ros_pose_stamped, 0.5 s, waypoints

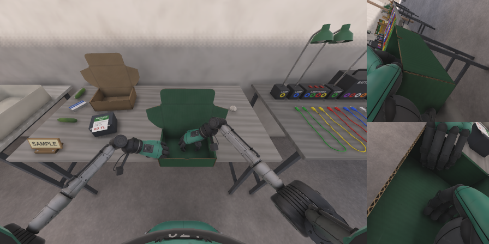R 464 -36 797, 1 0 -100, 8 100 1, 47, tips 13 17 124, 21 79 125, 4 79 125, -12 81 121, -27 83 110. L 428 111 800, 38 -20 -90, 19 97 -13, 8, tips 13 -39 120, 20 -63 124, 4 -61 124, -13 -61 120, -28 -63 110. Base. Head 0 43. Camera 102 0 1377, 70 0 -72, 0 -100 0
right_pose: {position: {x: 0.4638, y: -0.0363, z: 0.7971}, orientation: {x: 0.042, y: 0.999, z: 0.003, w: 0.006}}
right_gripper: {position: 0.0467}
right_thumb: {thumb_x: 0.0131, thumb_y: 0.0174, thumb_z: 0.1237}
right_index: {index_x: 0.0211, index_y: 0.0792, index_z: 0.1251}
right_middle: {middle_x: 0.0041, middle_y: 0.0791, middle_z: 0.1251}
right_ring: {ring_x: -0.0120, ring_y: 0.0808, ring_z: 0.1213}
right_little: {little_x: -0.0273, little_y: 0.0831, little_z: 0.1097}
left_pose: {position: {x: 0.4279, y: 0.1113, z: 0.8004}, orientation: {x: 0.080, y: 0.973, z: -0.085, w: 0.201}}
left_gripper: {position: 0.0083}
left_thumb: {thumb_x: 0.0132, thumb_y: -0.0386, thumb_z: 0.1201}
left_index: {index_x: 0.0205, index_y: -0.0628, index_z: 0.1239}
left_middle: {middle_x: 0.0043, middle_y: -0.0611, middle_z: 0.1240}
left_ring: {ring_x: -0.0125, ring_y: -0.0613, ring_z: 0.1204}
left_little: {little_x: -0.0277, little_y: -0.0627, little_z: 0.1096}
base: {forward: 0.0000, left: 0.0000, turn_left: 0.000}
head: {pan: 0.000, tilt: 0.750}

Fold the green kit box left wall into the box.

right_pose: {position: {x: 0.4631, y: -0.0396, z: 0.7849}, orientation: {x: 0.042, y: 0.999, z: 0.002, w: 0.001}}
right_gripper: {position: 0.0501}
right_thumb: {thumb_x: 0.0150, thumb_y: 0.0148, thumb_z: 0.1245}
right_index: {index_x: 0.0213, index_y: 0.0798, index_z: 0.1253}
right_middle: {middle_x: 0.0040, middle_y: 0.0790, middle_z: 0.1252}
right_ring: {ring_x: -0.0120, ring_y: 0.0810, ring_z: 0.1213}
right_little: {little_x: -0.0273, little_y: 0.0833, little_z: 0.1096}
left_pose: {position: {x: 0.4298, y: 0.1109, z: 0.7877}, orientation: {x: 0.083, y: 0.971, z: -0.082, w: 0.207}}
left_gripper: {position: 0.0345}
left_thumb: {thumb_x: 0.0149, thumb_y: -0.0241, thumb_z: 0.1241}
left_index: {index_x: 0.0215, index_y: -0.0771, index_z: 0.1251}
left_middle: {middle_x: 0.0043, middle_y: -0.0693, middle_z: 0.1249}
left_ring: {ring_x: -0.0125, ring_y: -0.0692, ring_z: 0.1214}
left_little: {little_x: -0.0277, little_y: -0.0728, little_z: 0.1097}
base: {forward: -0.0001, left: 0.0001, turn_left: 0.000}
